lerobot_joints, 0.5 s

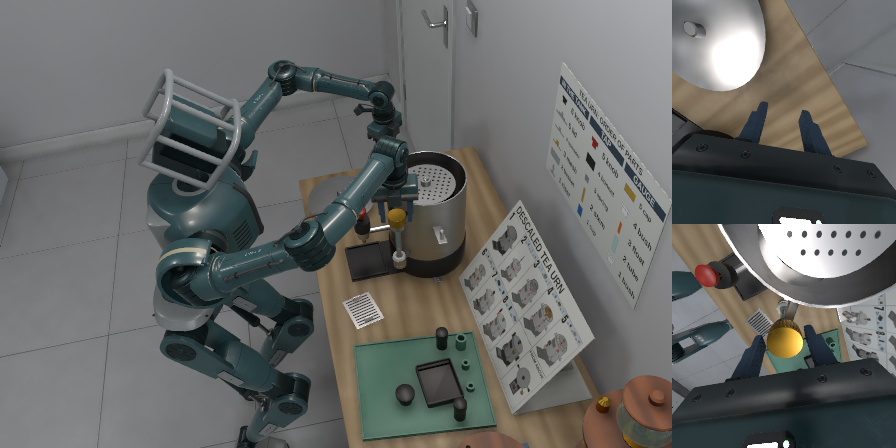R joints 115 9 -100 68 -66 94 -31, 509 -17 280, 1 0 -100, 100 -2 1, 55. L joints 108 63 -113 85 98 -83 -21, 490 417 132, 1 0 -100, 65 76 1, 44. Torso joints 334. Base. Camera 518 -1146 1432, -10 69 -71, 99 2 -11
{"right_j1.pos": 114.9, "right_j2.pos": 9.1, "right_j3.pos": -99.6, "right_j4.pos": 67.7, "right_j5.pos": -65.6, "right_j6.pos": 94.5, "right_j7.pos": -31.3, "right_grip.pos": 50, "left_j1.pos": 108.2, "left_j2.pos": 63.5, "left_j3.pos": -113.3, "left_j4.pos": 85.2, "left_j5.pos": 98.2, "left_j6.pos": -83.3, "left_j7.pos": -21.1, "left_grip.pos": 40, "t1.pos": 333.6, "forward.pos": 0.0, "left.pos": 0.0, "turn_left.pos": 0.0}

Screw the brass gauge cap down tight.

{"right_j1.pos": 112.7, "right_j2.pos": 9.3, "right_j3.pos": -96.1, "right_j4.pos": 67.6, "right_j5.pos": -68.8, "right_j6.pos": 96.4, "right_j7.pos": -73.9, "right_grip.pos": 50, "left_j1.pos": 108.1, "left_j2.pos": 63.4, "left_j3.pos": -113.3, "left_j4.pos": 85.2, "left_j5.pos": 98.2, "left_j6.pos": -83.3, "left_j7.pos": -21.1, "left_grip.pos": 40, "t1.pos": 333.8, "forward.pos": -0.2, "left.pos": 0.1, "turn_left.pos": 0.0}
